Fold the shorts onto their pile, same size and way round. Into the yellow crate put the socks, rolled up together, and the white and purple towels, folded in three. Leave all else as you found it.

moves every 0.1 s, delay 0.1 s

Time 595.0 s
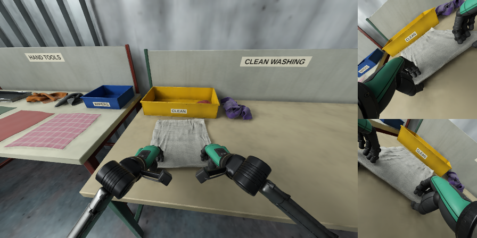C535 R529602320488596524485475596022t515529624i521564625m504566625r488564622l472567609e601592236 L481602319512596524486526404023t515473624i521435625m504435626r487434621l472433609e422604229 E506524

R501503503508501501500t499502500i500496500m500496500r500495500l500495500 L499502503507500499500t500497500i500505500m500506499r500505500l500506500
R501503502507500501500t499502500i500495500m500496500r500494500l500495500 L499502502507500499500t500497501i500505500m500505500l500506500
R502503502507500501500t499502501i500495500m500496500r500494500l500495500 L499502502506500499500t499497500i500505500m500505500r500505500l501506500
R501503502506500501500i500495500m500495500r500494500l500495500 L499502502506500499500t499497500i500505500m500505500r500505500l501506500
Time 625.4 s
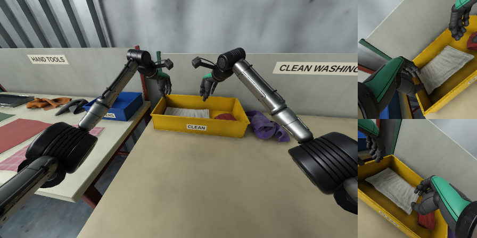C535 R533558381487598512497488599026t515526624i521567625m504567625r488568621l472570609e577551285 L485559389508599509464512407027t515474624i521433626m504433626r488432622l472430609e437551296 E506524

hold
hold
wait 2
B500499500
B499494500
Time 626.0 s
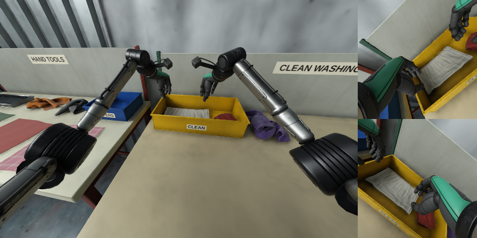C535 R533558381487598511497488599026t515526624i521567625m504567625r488568621l472570609e577551285 L484558389509599509464512408027t515474624i521433626m504433626r488432622l472430609e436551296 E506524

B498486499
B497477498
B496468496
B495459496
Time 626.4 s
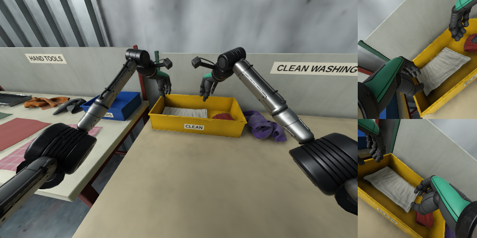C535 R533558381487599511497488599026t515526624i521567625m504567625r488568621l472570609e578551285 L485559389509599509464512407027t515474624i521433626m504433626r488432622l472430609e437551296 E506524

B495452495
B494446495
B493441494
B492437494
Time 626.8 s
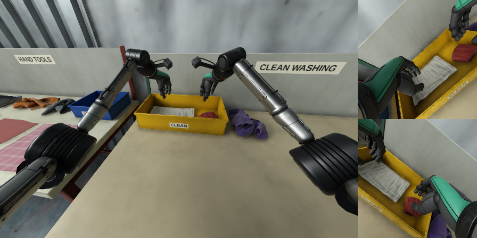C535 R533558381487598511497488599026t515526624i521567625m504567625r488568621l472570609e578551285 L485558389509599509464512408027t515474624i521433626m504433626r488432622l472430609e436551296 E506524

B492435494
B492434494
B492434494
B492436494
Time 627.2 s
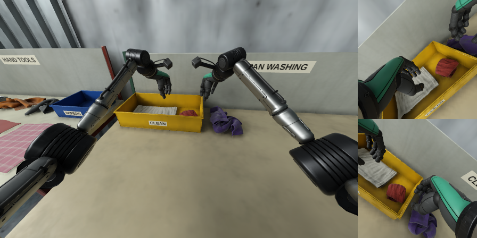C535 R533558381487598511497488599026t515526624i521567625m504567625r488568621l472570609e577551285 L484558389509599509464512408027t515474624i521433626m504433626r488432622l472430609e436551296 E506524

B493439494
B493443494
B494448495
B494454496
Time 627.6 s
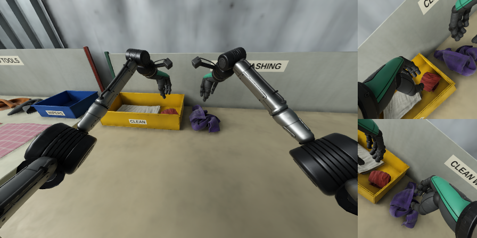C535 R533558381487598511497488599026t515526624i521567625m504567625r488568621l472570609e577551285 L484558389509599509464512408027t515474624i521433626m504433626r488432622l472430609e436551296 E506524

B496462497
B497471497
B498480498
B498489499
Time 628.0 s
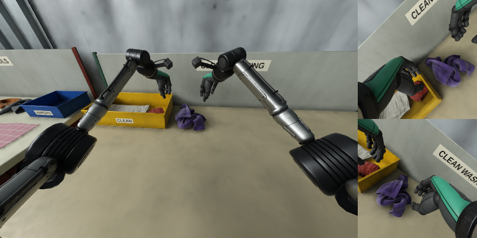C535 R533558381486598511497488599026t515526624i521567625m504567625r488568621l472570609e577551285 L484558389509599509464512408027t515474624i521433626m504433626r488432622l472430609e435551296 E506524

hold
hold
hold
hold
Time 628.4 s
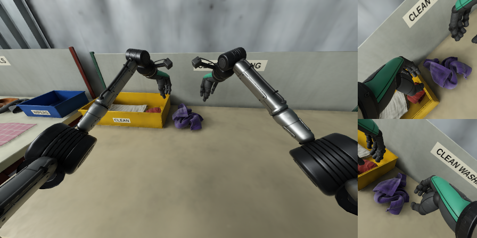C535 R533558381487598511497488599026t515526624i521567625m504567625r488568621l472570609e577551285 L485558389509599509464512408027t515474624i521433626m504433626r488432622l472430609e436551296 E506524

hold
hold
hold
hold
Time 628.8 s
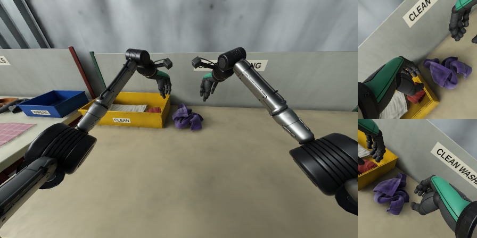C535 R533558381487598511497488599026t515526624i521567625m504567625r488568621l472570609e577551285 L484558389509599509464512408027t515474624i521433626m504433626r488432622l472430609e436551296 E506524

R498501498502500500500 L496499496501500500500
R496502495503499500500 L493498492502500499500
R494505493505498499500 L488497487504501499500
R492506492507498499500 L484495483505501499500
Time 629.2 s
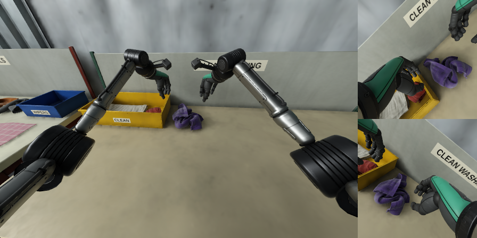C535 R532558380487598513496486599026t515526624i521567625m504567625r488568621l472570609e578553284 L483558388509599510464513408027t515474624i521433626m504433626r488432622l472430609e434553295 E506524

R490509491508498499500 L481495479506501498500
R489509491509498499500 L480495477506501498500
R489510492510497499500 L480495476506502498500
R489511493510497500500 L481494476506502498500
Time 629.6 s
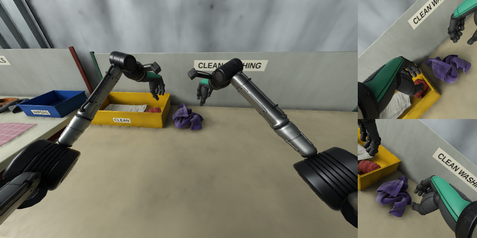C535 R528561377488596524493475597026t515526624i521567625m504567625r488568621l472570609e582559281 L476556380511598519463522410027t515474624i521433626m504433626r488432622l472430609e423560290 E506524

R489512494509497500500 L482493476507501498500
R489513496509497499500 L483493476507501498500
R489513497510497499500 L483493476506502499500
R489513497510498499500 L483493476506502498500
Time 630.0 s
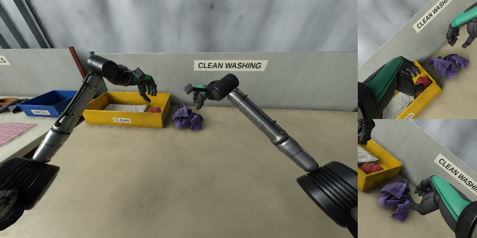C535 R524566376488592536489462592026t515526624i521567625m504567625r488568621l472570609e584566277 L469553371514595528462532413027t515474624i521433626m504433626r488432622l472430609e413566282 E506524

R489514498509498500500 L483493476507503497500
R489514499509499500500 L484493475508504496500
R489515501509499500500 L484493474508505495500
R489516503509500500500 L484492474509507494500
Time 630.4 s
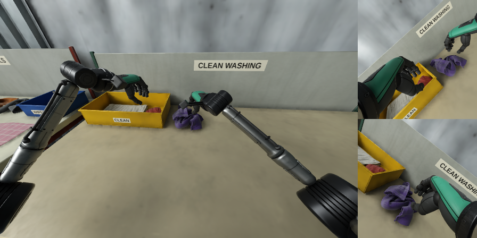C535 R519572375487587548486451586026t515526624i521567625m504567625r488568621l472570609e584572274 L463550361519591538460542419027t515474624i521433626m504433626r488432622l472430609e403570272 E506524

R490517504509501501500 L485492475509508494500
R490517505509501501500 L485491475509507494500e481507465
R489518506509500500500 L486491474509507493500e485509465
R489519507509500500500 L487490474510507493500
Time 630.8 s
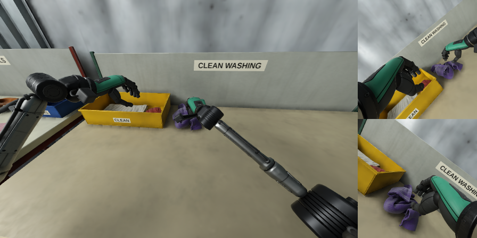C535 R515578377487580558487440579026t515526624i521567625m504567625r488568621l472570609e581578271 L457547351530583547457556429027t515474624i521433626m504433626r488432622l472430609e394573258 E506524

R490519508509500501500 L488491476509507494500
R492516508508501501500e488510495 L489491479508506495500
R494512507506500500500e489506497 L491493484506505496500
R495509505504500500500e491505497 L494495489504504497500
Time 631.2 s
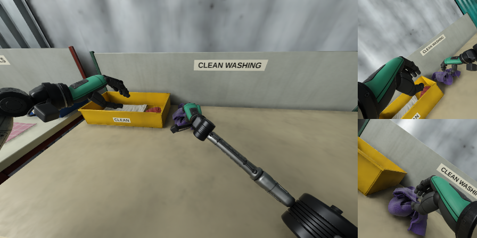C535 R511585381487572568487431571026t515526624i521567625m504567625r488568621l472570609e576583268 L453542341541573554456568442027t515474624i521433626m504433626r488432622l472430609e393579246 E506524

R497505503 L497498494502502498500
hold
hold
hold
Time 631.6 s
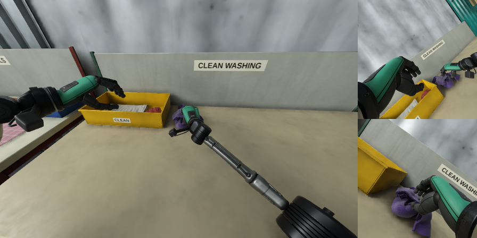C535 R510588382487570570487429569026t515526624i521567625m504567625r488568621l472570609e574585268 L451541338545569556456572446027t515474624i521433626m504433626r488432622l472430609e394582243 E506524

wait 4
R500501501
R500502502
R499503504501500500500
R498503506
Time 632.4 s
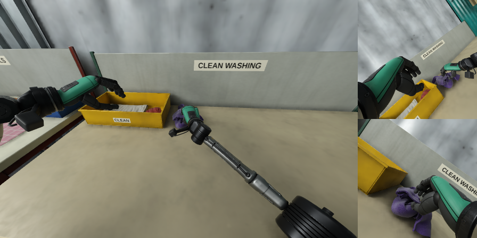C535 R509588383487570570487429569026t515526624i521567625m504567625r488568621l472570609e573585268 L451541339545570556456572446027t515474624i521433626m504433626r488432622l472430609e394582243 E506524

R498503507
R499502508
R499500509
R499499509
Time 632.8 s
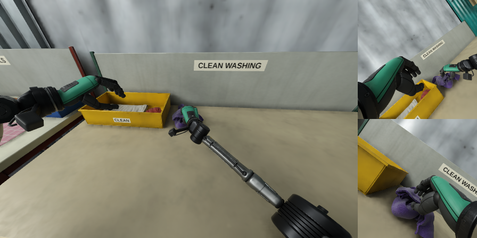C535 R509590386487569571487428568026t515526624i521567625m504567625r488568621l472570609e571585269 L451541339545570556456572446027t515474624i521433626m504433626r488432622l472430609e394582243 E506524

R499498509
R499499509
R499497509
R499497508
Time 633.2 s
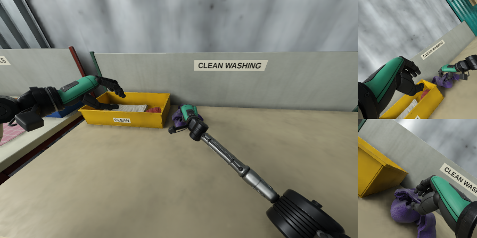C535 R508590389487569571487428568026t515526624i521567625m504567625r488568621l472570609e568583271 L451541339545570556456572446027t515474624i521433626m504433626r488432622l472430609e394582243 E506524

R499497505
R500498503
R500497502
hold
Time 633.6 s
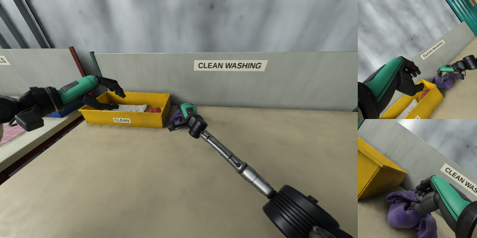C535 R508589392487569571487428568026t515526624i521567625m504567625r488568621l472570609e567581272 L451541339545570556456572446027t515474624i521433626m504433626r488432622l472430609e394582243 E506524

hold
hold
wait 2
R500501499
hold
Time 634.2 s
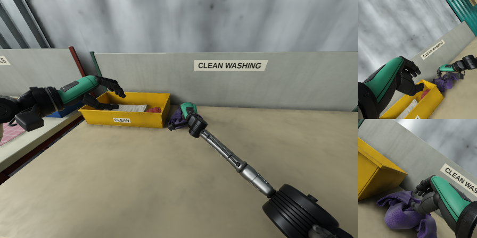C535 R508588392487569571487428568026t515526624i521567625m504567625r488568621l472570609e567581273 L451541339546570556456572446027t515474624i521433626m504433626r488432622l472430609e394582243 E506524

hold
hold
R500500500499499500500
R501500499499497499500
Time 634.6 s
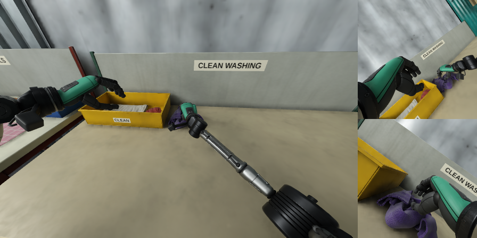C535 R508589392487569571487428568026t515526624i521567625m504567625r488568621l472570609e567581272 L451541339546570556456572446027t515474624i521433626m504433626r488432622l472430609e394582243 E506524

R501501498499494499500
R500502498498493499500
R500503498497492500500
R500502498497491500500
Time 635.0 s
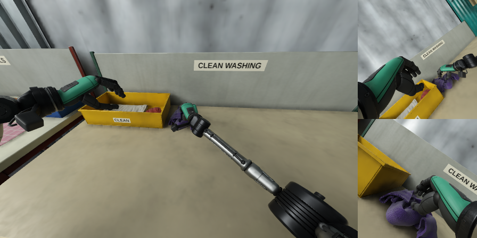C535 R508589392482571568481430569026t515526624i521567625m504567625r488568621l472570609e570579273 L451541339545570556456572446027t515474624i521433626m504433626r488432622l472430609e394582243 E506524

R500503497497490499500
R500503498498490499500
R500503499497490499500
R499503499497490499500
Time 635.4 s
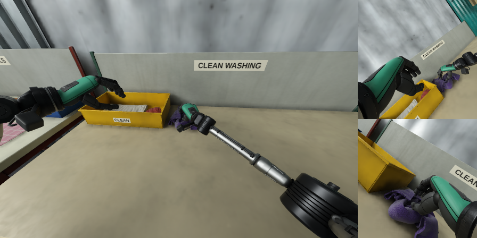C535 R507591391474574562471432568026t515526624i521567625m504567625r488568621l472570609e576574276 L451541339546570556456572446027t515474624i521433626m504433626r488432622l472430609e394582243 E506524

R499502499498490499500
R498504499498490499500
R497503500498490499500
R496502500498490499500
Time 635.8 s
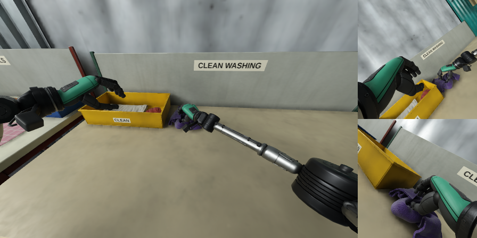C535 R506592390467576556461435565026t515526624i521567625m504567625r488568621l472570609e581564279 L451541339545570556456572446027t515474624i521433626m504433626r488432622l472430609e394582243 E506524

R495502500498491499500
R495501501498493499500
R493500503499495500500
R491499505
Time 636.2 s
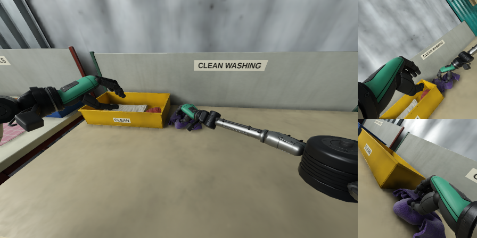C535 R504593390462578550453437561026t515526624i521567625m504567625r488568621l472570609e580552284 L451541339545570556456572446027t515474624i521433626m504433626r488432622l472430609e394582243 E506524

R490500505
R490499505
R491499505
R493497505
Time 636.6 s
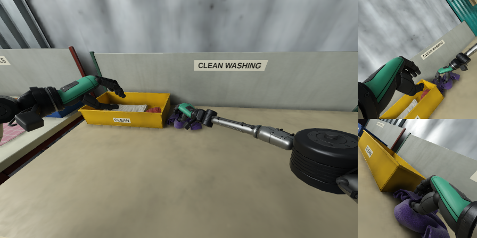C535 R500593393461577550452437561026t515526624i521567625m504567625r488568621l472570609e574549286 L451541339545570556456572446027t515474624i521433626m504433626r488432622l472430609e394582243 E506524

R495497504
R496497503
hold
hold
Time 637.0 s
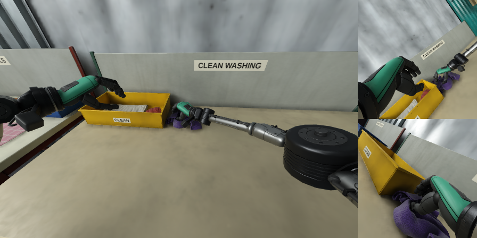C535 R498592394461577549452437561026t515526624i521567625m504567625r488568621l472570609e570547287 L451541339545570556456572446027t515474624i521433626m504433626r488432622l472430609e394582243 E506524

hold
R500500501
R499500503
R498500505
R497500506
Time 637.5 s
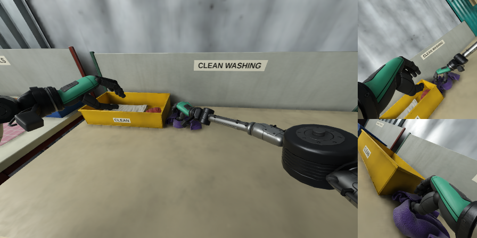C535 R498592395461577550452437561026t515526624i521567625m504567625r488568621l472570609e569547287 L451541339545570556456572446027t515474624i521433626m504433626r488432622l472430609e394582243 E506524

R498499507
R497498507
R496497506
R496495505
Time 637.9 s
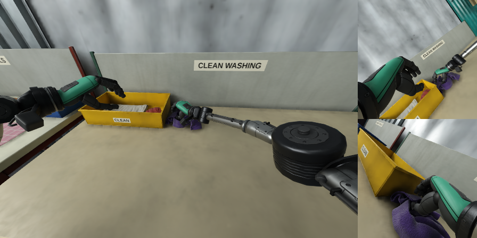C535 R497592398461577550452437561026t515526624i521567625m504567625r488568621l472570609e563546288 L451541339545570556456572446027t515474624i521433626m504433626r488432622l472430609e394582243 E506524

R496494505
R496494505
R496494505
R496495505
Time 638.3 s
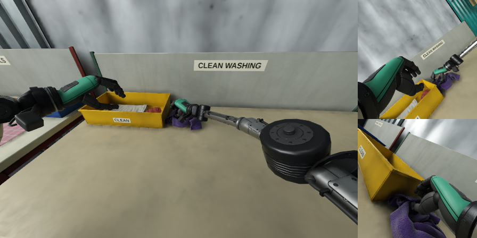C535 R495590400461577549452437561026t515526624i521567625m504567625r488568621l472570609e557545288 L451541339545570556456572446027t515474624i521433626m504433626r488432622l472430609e394582243 E506524

R496496503
R497497502
hold
hold
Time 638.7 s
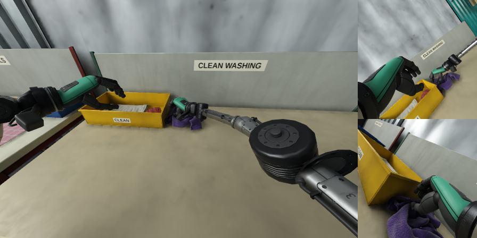C535 R494588401461577549452437561026t515526624i521567625m504567625r488568621l472570609e553545288 L451541339545570556456572446027t515474624i521433626m504433626r488432622l472430609e394582243 E506524

hold
R502496499500501500500
R503492498500502499500
R506486496500502500500
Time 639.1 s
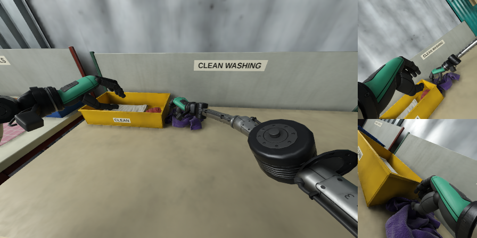C535 R494588401461578550452437561026t515526624i521567625m504567625r488568621l472570609e553545288 L451541339546570556456572446027t515474624i521433626m504433626r488432622l472430609e394582243 E506524

R507483493500503500500
R510482491499504500500
R510484489499504500500
R512486487499506499500e533499495
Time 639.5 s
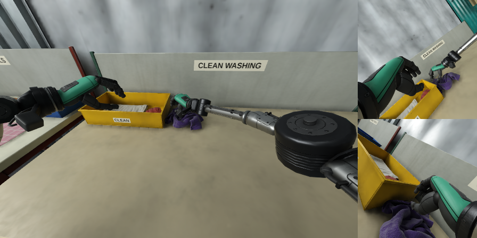C535 R497582399464578551455437563026t515526624i521567625m504567625r488568621l472570609e565540288 L451541339546570556456572446027t515474624i521433626m504433626r488432622l472430609e394582243 E506524

R513488485498507499500e532501494
R515488484498508499500
R516491482497508499500
R516491481497509499500
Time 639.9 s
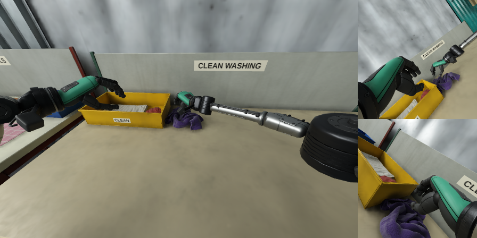C535 R502577393470579553461439569026t515526624i521567625m504567625r488568621l472570609e578540286 L451541339546570555456572446027t515474624i521433626m504433626r488432622l472430609e394582243 E506524

R515493480497509498500
R514496480497508498500
R514497481497508499500
R514500481497508499500
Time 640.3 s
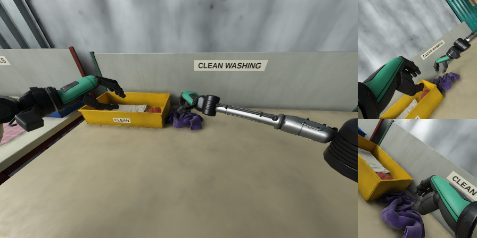C535 R509574386478582553468443575026t515526624i521567625m504567625r488568621l472570609e588540283 L451541339546570556456572446027t515474624i521433626m504433626r488432622l472430609e394582243 E506524

R513501481497508499500
R512503481497508499500
R511504480497508499500
R511506480497508499500
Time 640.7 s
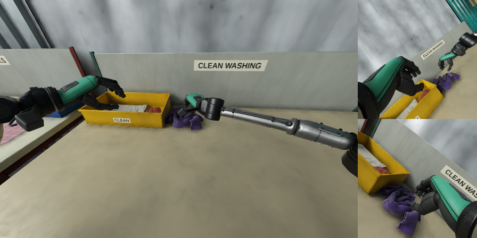C535 R515574378485584552477446581026t515526624i521567625m504567625r488568621l472570609e594541279 L451541339546570555456572446027t515474624i521433626m504433626r488432622l472430609e394582243 E506524

R511507480496508499500e510499494
R510509481496507499500e508499495
R508508482497506499500e506500496
R506508486498505499500
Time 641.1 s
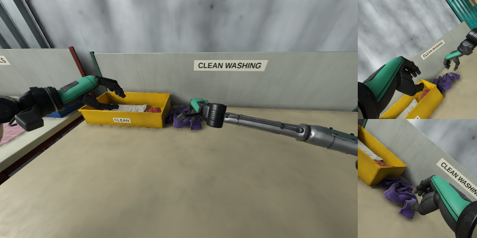C535 R519577370491586549486450585026t515526624i521567625m504567625r488568621l472570609e598542277 L451541339546570555456572446027t515474624i521433626m504433626r488432622l472430609e394582243 E506524

R504506490498504500500
R502504495499502500500
R501501498
hold
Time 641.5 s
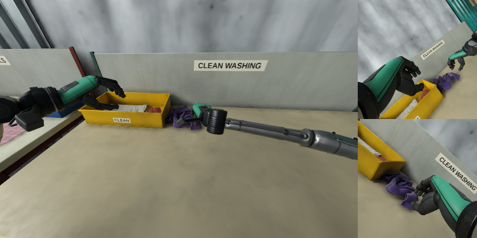C535 R522580365494588548490452587026t515526624i521567625m504567625r488568621l472570609e600543276 L451541339546570556456572446027t515474624i521433626m504433626r488432622l472430609e394582243 E506524

hold
R500499503498500500500t500497500i500503500m500503500r500503500l500503500
R501500507496500500500
R501501511494499500500
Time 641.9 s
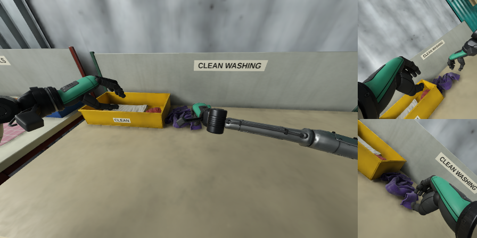C535 R522580366494588546490453588029t515525624i521569625m504569625r488569621l472571609e599542276 L451541339545570556456572446027t515474624i521433626m504433626r488432622l472430609e394582243 E506524

R501503513493499500500
R502504515491499500500
R502505516490499500500
R502505515490499500500
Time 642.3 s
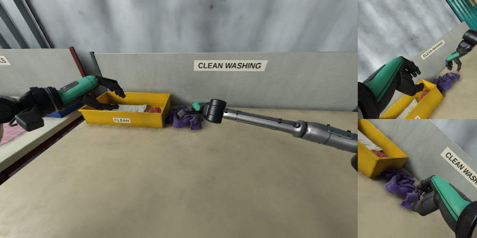C535 R522582371494593536489464593032t515523624i521570625m504570625r488571621l472572609e596541278 L451541339545570556456572446027t515474624i521433626m504433626r488432622l472430609e394582243 E506524

R501506514490499500500
R501507512490499500500e486494508
R501508510490499500500e486495507
R502509508491499500500
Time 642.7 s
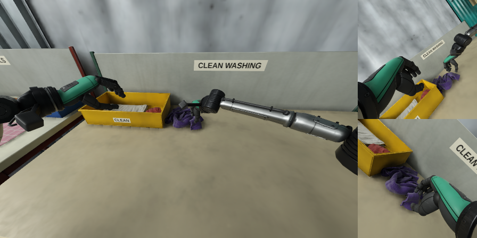C535 R523585376493597522488477597032t515523624i521570625m504570625r488571621l472572609e591539281 L451541338545570556456572446027t515474624i521433626m504433626r488432622l472430609e394582243 E506524

R501509507493499500500
R500511505495500500500
R500512504497500500500
R501514503498500500500
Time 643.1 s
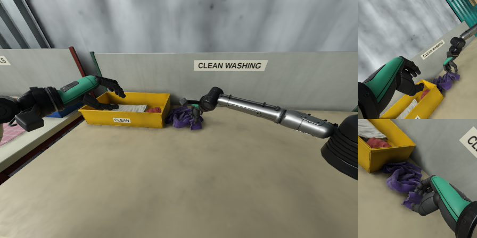C535 R523589378493599512487487598032t515523624i521570625m504570625r488571621l472572609e586539284 L451541339545570556456572446027t515474624i521433626m504433626r488432622l472430609e394582243 E506524

R500515502498500500500
R500516501
R500515500499500499500
R500513500
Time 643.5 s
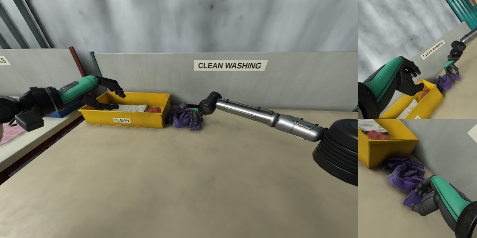C535 R523595379493599510487489599032t515523624i521570625m504570625r488571621l472572609e583542284 L451541339545570556456572446027t515474624i521433626m504433626r488432622l472430609e394582243 E506524

R500512500
R500509500
R500507500
hold
